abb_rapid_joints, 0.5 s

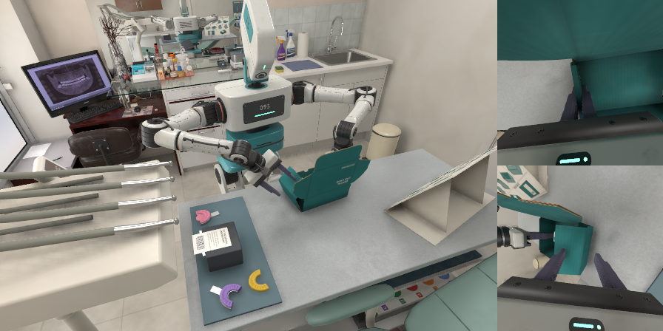R joints 109 52 -110 108 127 -50 46, 448 -78 98, 4 64 -77, -5 -76 -64, 72. L joints 95 40 -97 101 -87 86 -122, 464 172 15, 1 0 -100, -6 -100 0, 9. Torso joints 300. Base. Camera 1100 -512 742, -75 33 -58, 43 90 -4
T_ROB_R: MoveAbsJ [108.8,51.8,-109.7,108.3,126.6,-50.1,45.7], vmax, fine, tool0;
T_ROB_R: g_MoveTo 72.3;
T_ROB_L: MoveAbsJ [95.1,39.8,-96.7,101.3,-87.2,85.7,-122.0], vmax, fine, tool0;
T_ROB_L: g_MoveTo 8.6;
Set_torso [299.6];
Set_base [0.0,0.0,0.0];

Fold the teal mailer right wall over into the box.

T_ROB_R: MoveAbsJ [106.6,45.8,-110.2,107.5,123.6,-45.6,50.0], vmax, fine, tool0;
T_ROB_R: g_MoveTo 45.3;
T_ROB_L: MoveAbsJ [94.8,39.7,-96.9,101.1,-87.3,85.4,-122.2], vmax, fine, tool0;
T_ROB_L: g_MoveTo 0.0;
